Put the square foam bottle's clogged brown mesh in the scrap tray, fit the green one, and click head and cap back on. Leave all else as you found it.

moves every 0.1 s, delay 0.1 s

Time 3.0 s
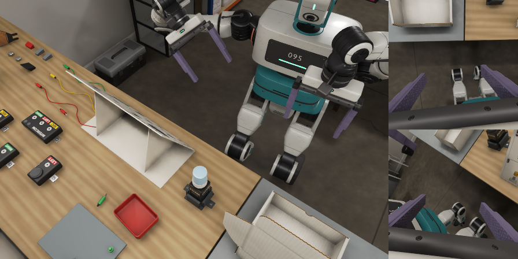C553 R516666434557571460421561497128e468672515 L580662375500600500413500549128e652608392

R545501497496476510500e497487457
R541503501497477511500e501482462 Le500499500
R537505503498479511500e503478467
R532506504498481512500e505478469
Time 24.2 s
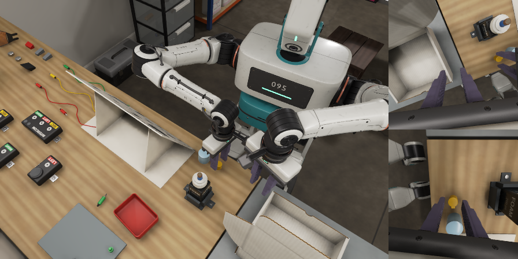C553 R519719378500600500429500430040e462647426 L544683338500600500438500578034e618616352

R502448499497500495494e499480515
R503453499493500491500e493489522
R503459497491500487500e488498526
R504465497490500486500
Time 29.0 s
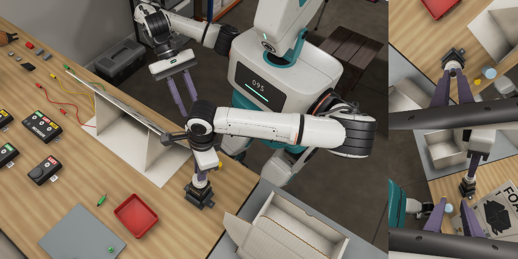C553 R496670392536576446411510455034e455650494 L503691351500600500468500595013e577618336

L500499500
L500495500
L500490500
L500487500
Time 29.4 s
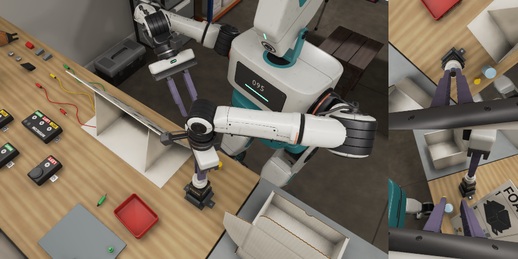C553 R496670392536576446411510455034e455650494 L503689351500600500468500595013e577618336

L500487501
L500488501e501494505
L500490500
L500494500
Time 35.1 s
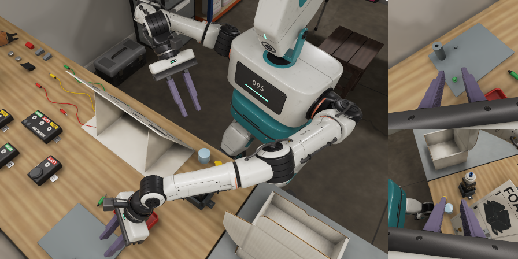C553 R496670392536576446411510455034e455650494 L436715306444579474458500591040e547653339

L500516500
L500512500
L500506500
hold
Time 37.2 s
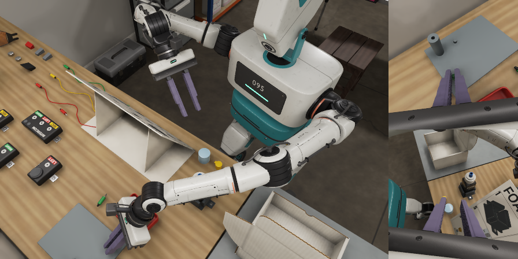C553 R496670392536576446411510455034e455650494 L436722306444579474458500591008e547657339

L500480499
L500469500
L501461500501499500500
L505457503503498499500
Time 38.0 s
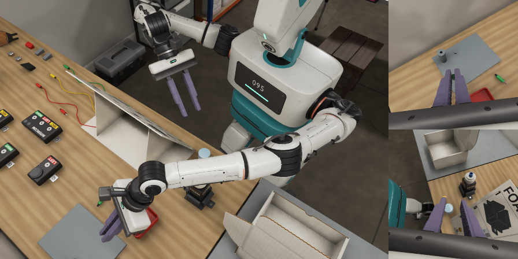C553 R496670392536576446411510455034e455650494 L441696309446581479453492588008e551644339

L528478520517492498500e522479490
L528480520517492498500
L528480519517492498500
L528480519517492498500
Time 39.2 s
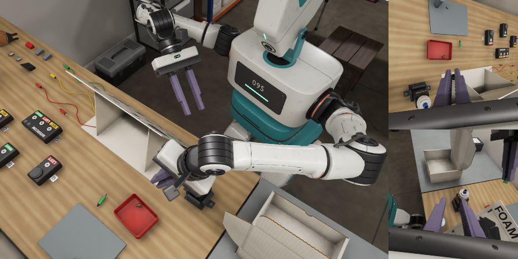C553 R499661386536563431413496451034e455652497 L477666335451584524426445539008e583626326

R506479487483498502500 L527477519517492498500
R507479486483498502500 L526476519517492498500
R507480487483497502500 L526477519517492498500
R506480487483497502500 L526477519517493498500
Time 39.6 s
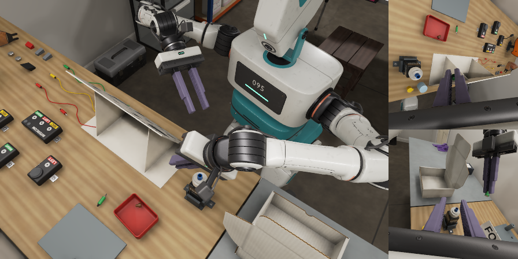C553 R502652380537544418415480451034e455655499 L488656343448577538421440514008e595625323

R507479487483497502500 L526477519517493498500
R508479487483498502500e499504498 L526476518517492499500e531501498
R507480488483498502500 L526476518516492499500e531502499
R507479489484497503500 L526476518516492498500e529505499
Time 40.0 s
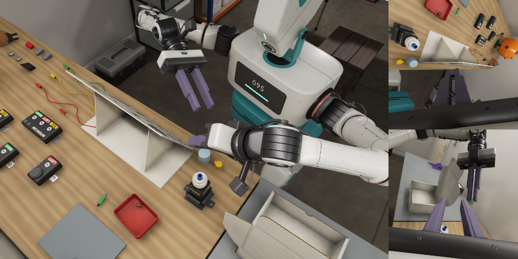C553 R505643374539524411418465455034e454658498 L500646351444567550420441489008e608627321

R506480489484497502500 L525478516516493498500e527507499
R506483491486498501500 L520481513513494499500
R505487494490499501500 L515486510510496499500
R502493497494500501500 L508492506505498499500
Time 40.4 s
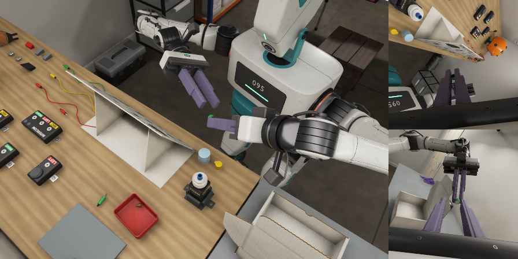C553 R508635370542504409421453461034e453661495 L510636358439556557421448467008e620629321

hold
L500500500500500500500
L499501500
hold
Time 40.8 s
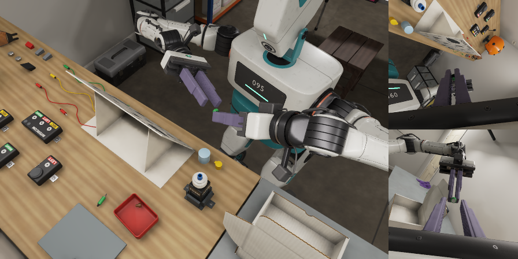C553 R509633369542500409421450464034e453661494 L512634360439554558422450463008e622630321

R500500499500500500494
R501500495 L500500500
R503500491
R504500488
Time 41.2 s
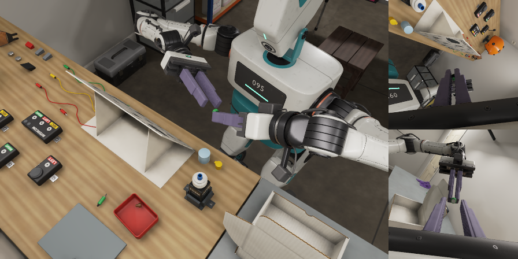C553 R509633368542500409422450464030e453661493 L512634360439553558422450463008e622630321

R505500488
R504501490
R503501493
R501499496
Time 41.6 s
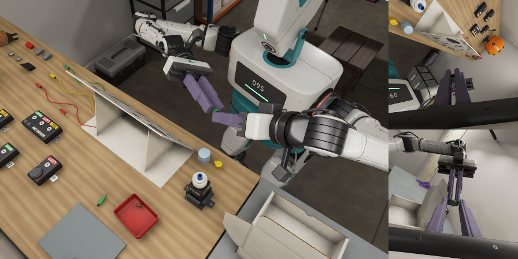C553 R511633363542500409422450463028e452659488 L512634360438553558422450463008e622630321

hold
hold
R500501500500500500472
hold
R500500500
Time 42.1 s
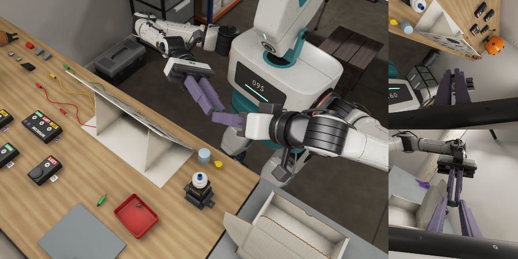C553 R511633362542500409422450464028e452658487 L512634360438553558422450463008e622630321

hold
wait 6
R500499500
hold
hold
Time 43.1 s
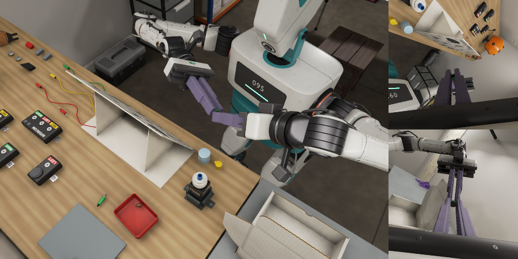C553 R511633362542500409422450464013e452658487 L512634360438553558422450463008e622630321

L500501500500500500520
hold
hold
hold
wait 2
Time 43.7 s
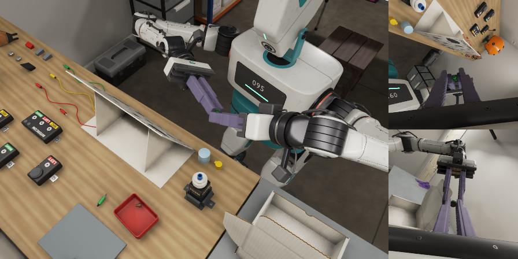C553 R511633362542499409422450464013e452658487 L512635360438553558422450463028e622630321

R497501504501500500500 L502497498
R494502512502500501500 L507493494
R493506512506500502500 L512489489
R494513504512501504500e502490501 L516486484
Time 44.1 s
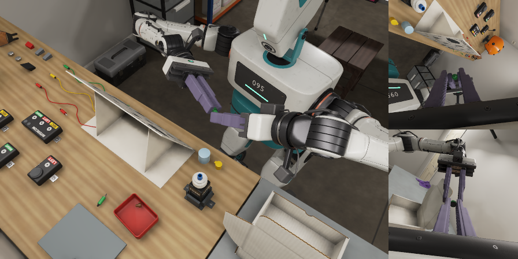C553 R510633364542501409422450463013e452659489 L514633359438553558422450463028e623630321

R496518496516501506500e501483492 L518484482
R498519493517502506500e502479484 L519484482
R498519492518502506500e502478481 L519484482
R498519491518502507500 L518483482
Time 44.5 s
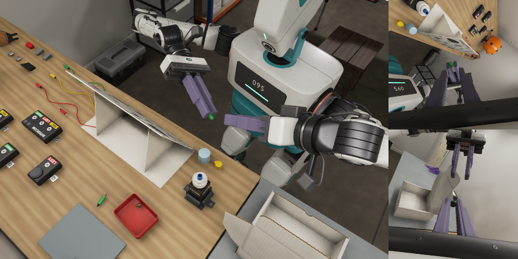C553 R508640364540523411425453454013e453654487 L521627351438553558422450463028e626631321

R498519491517502507500 L516485484
R498519492517502506500 L513489488
R498518492517502506500 L508493493
R498518492518502506500 L503497497
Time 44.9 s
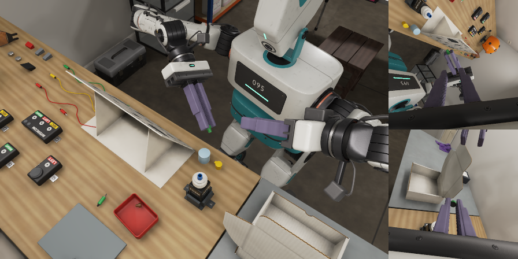C553 R507648360534549420428459444013e454645476 L528620345438553558422450463028e627631321

R498518493517502506500
R497518493517502507500
R497517494517502507500e516479471
R498517494517502506500e518480471
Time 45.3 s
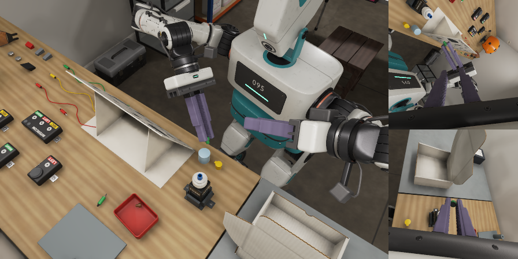C553 R506656357527571435429469436013e459636464 L529620344438553558422450463028e627630322

R498517494517502506500
R497517494517502506500
R497516494517502507500
R497515494517502507500
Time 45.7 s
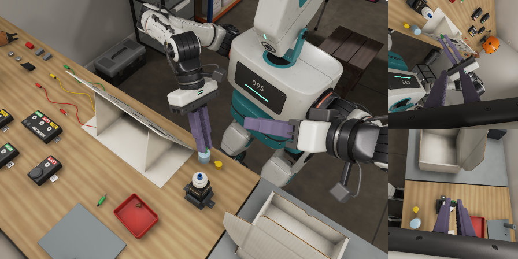C553 R505664355518588456430480431013e467629450 L529620344438553558422450463028e627631322

R497516494517502507500
R498516495516502506500
R498518495516502506500
R497521494516502506500
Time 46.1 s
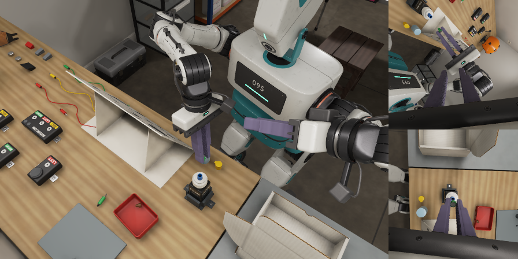C553 R504671352508598480430491429013e479627434 L529620344438553558422450463028e627631322

R498522495513501505500
R499521498508501504500e514506485
R498515499
R499506500
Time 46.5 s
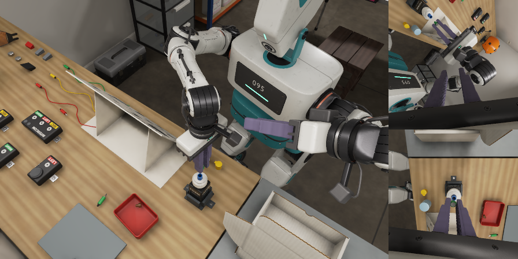C553 R503680351500600500428500430013e489630422 L529620344438553558422450463028e627630322

R500502500
hold
hold
R499505500
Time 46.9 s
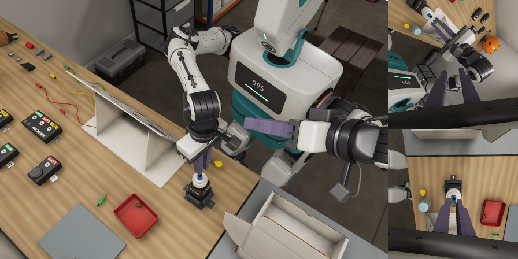C553 R503682351500600500428500430013e489631422 L529620344438553558422450463028e627631322

R499511500
R498514500
R498513500
R499510501
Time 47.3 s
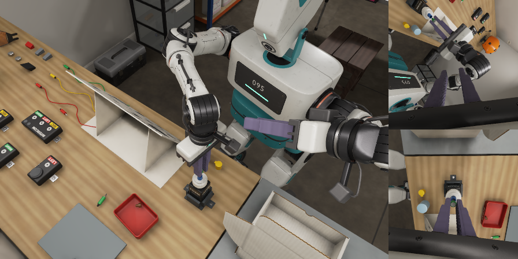C553 R503685351500600500428500430013e487632423 L529620344438553558422450463028e627631322

R500506501
R500504500
R500504499
hold
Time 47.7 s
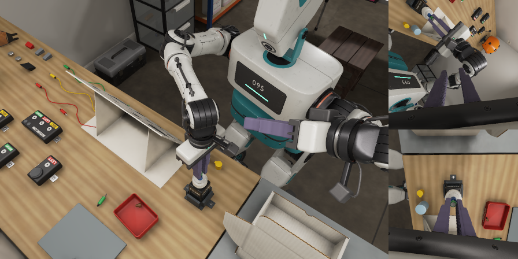C553 R502689351500600500428500430013e486634423 L529620344438553558422450463028e627631322

R500501500
hold
hold
R500503500
R500506500500500500517
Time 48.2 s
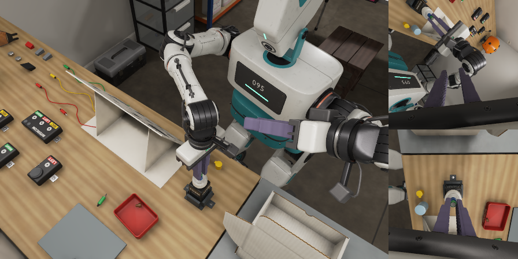C553 R502689351500600500428500430013e486634423 L529620344438553558422450463028e627631322

hold
hold
hold
hold
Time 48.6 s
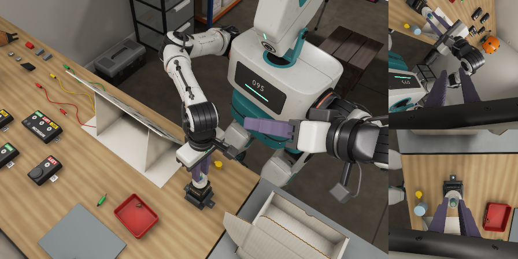C553 R502691351500600500428500430030e485635423 L529620344438553558422450463028e627631322

hold
R500499501
R501491502
R504483506500500500514
R513481519e497484513
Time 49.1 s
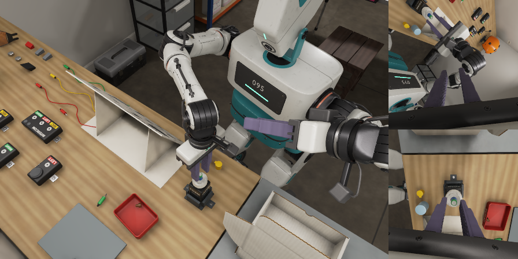C553 R503688351500600500428500430030e485634423 L529620344438553558422450463028e627631322

R522484533e490481522
R527491541e486484526
R528500543e486488525
R527513541e486495521
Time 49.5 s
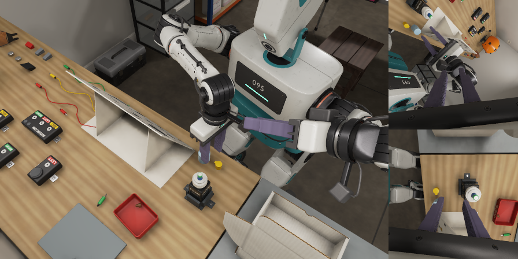C553 R512683366499600499428499430044e481627432 L529620344438553558422450463028e627631322

R523525535e487501514
R515539522e488510505
R506549509e490517496
R501552502e492521492
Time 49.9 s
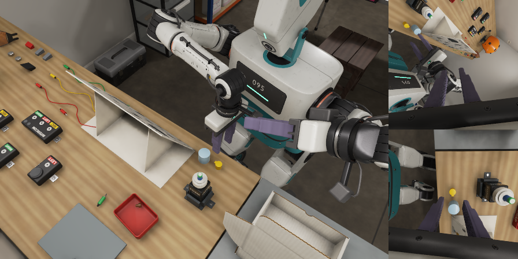C553 R520696378499600499428499430044e476627438 L529620344438553558422450463028e627630322

R501548500e494520491
R501537500e496515493
R500524500
R499511500
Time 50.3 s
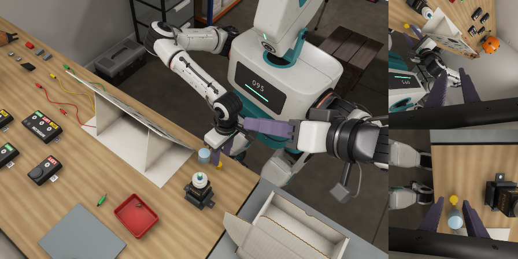C553 R520715378500600500428500430044e473635435 L529620344438553558422450463028e627631322

R500503500
hold
hold
R499506500500500500495
R498514500
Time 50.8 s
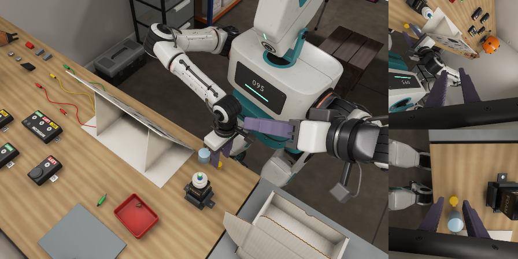C553 R520717378500600499428499430044e472636434 L529620344438553558422450463028e627631322

R498519500
R498520500
R499517500
R500512500
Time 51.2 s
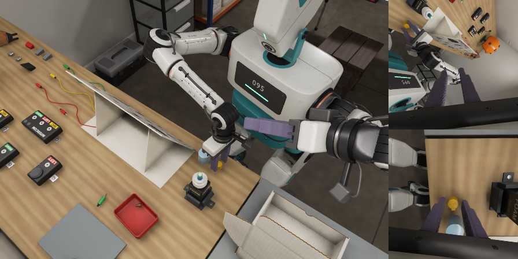C553 R519725378500600500428500430039e471640433 L529620344438553558422450463028e627631322

R500506500
hold
hold
R500500500500500500461
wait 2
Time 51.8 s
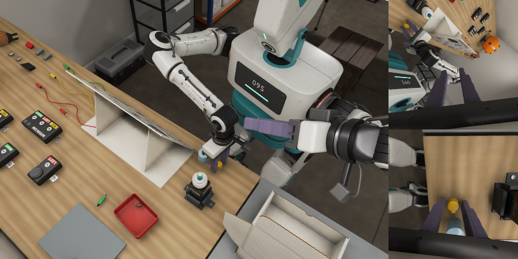C553 R520727378500600499428500430039e471642433 L529620344438553558422450463028e627631322

hold
hold
hold
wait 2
R500492500
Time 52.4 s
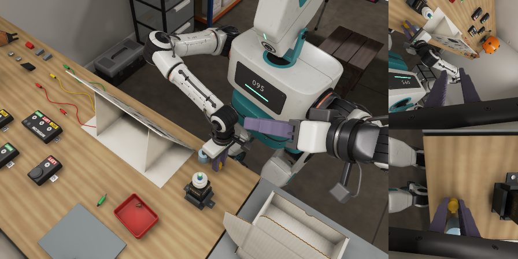C553 R520727378500600500428500430023e471642433 L529620344438553558422450463028e627631322

R500482500e502489504
R500470499e503484506
R500460499e504482507
R500452500e505480509
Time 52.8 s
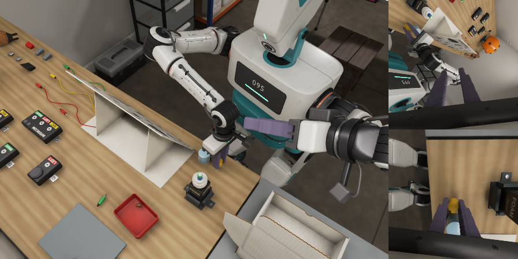C553 R520720378500600499428499430023e472638434 L529620344438553558422450463028e627630322

R500448501501500500500e507479509
R500447501e509479508
R500447500e510480506 L500500500
R500447499e511481505
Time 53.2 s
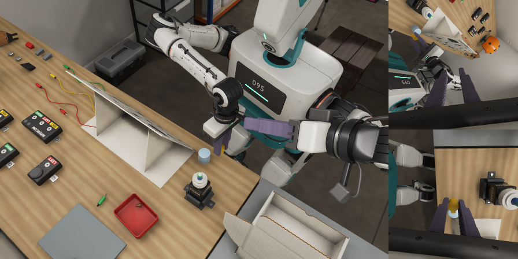C553 R519697378500600500428500430023e475629438 L529620344438553558422450463028e627631322

R498449496e513482502
R491456485e515488495
R483466473e517494486
R477481462e518503478
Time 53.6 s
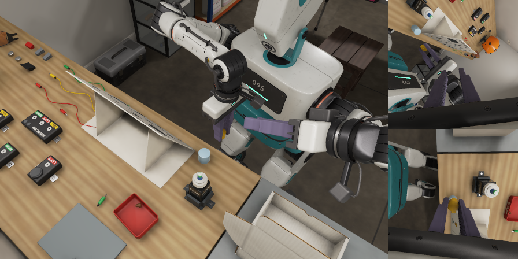C553 R518675375500600500428500430023e480621439 L529620344438553558422450463028e627630321

R472494457e519509473
R472502457499500501500e520512471
R475504461e521513472
R483509473e514511481
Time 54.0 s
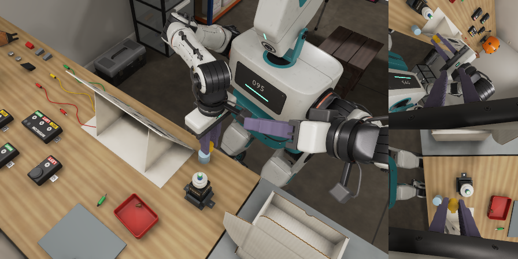C553 R507670358501600501428501430023e489624427 L529620344438553558422450463028e627631322

R490514485
R495510494
hold
hold
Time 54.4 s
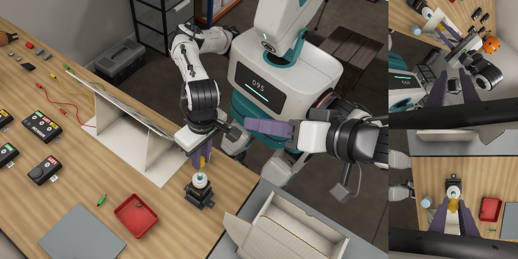C553 R502674351500600500428500430023e493628422 L529620344438553558422450463028e627631322

hold
R500508499
R500515499
R500519500
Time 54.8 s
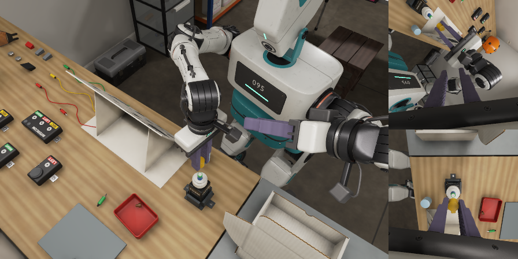C553 R502675351500600500428500430023e492629422 L529620344438553558422450463028e627631322

R500521500
R500521500
R500519500
R500514500
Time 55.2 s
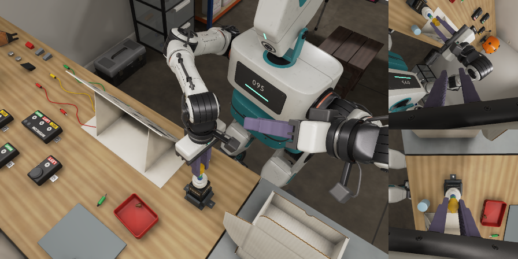C553 R502684351500600500428500430023e488632422 L529620344438553558422450463028e627631322

R501509500
R500506500
R500505500e500499501
R500503500
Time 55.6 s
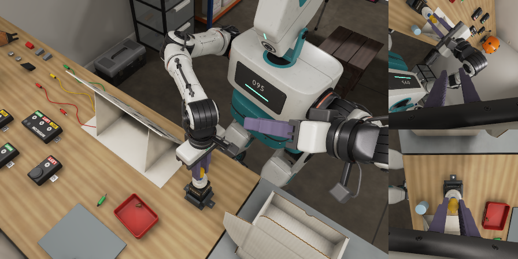C553 R502689351500600500428500430023e486634422 L529620344438553558422450463028e627631322

hold
hold
hold
R500502500
R500504500
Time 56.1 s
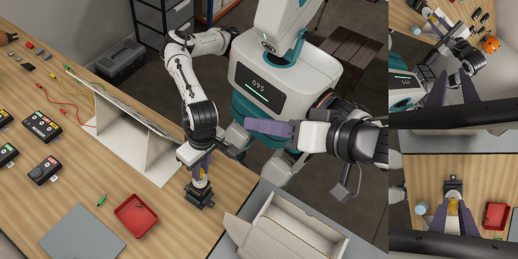C553 R502690351500600500428500430023e486634423 L529620344438553558422450463028e627631322

R500505500
R500505500
R500506500
R500507500
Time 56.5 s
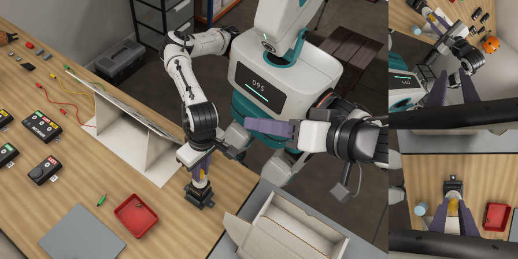C553 R502691351500600500428500430023e485634423 L529620344438553558422450463028e627631322

R500509500
R500510500
R499511500
R499513500
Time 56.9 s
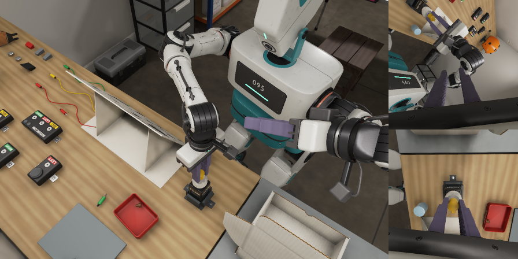C553 R502692351500600499428499430023e485635423 L529620344438553558422450463028e627631322

R500515500
R500516500
R499514500
R499516500
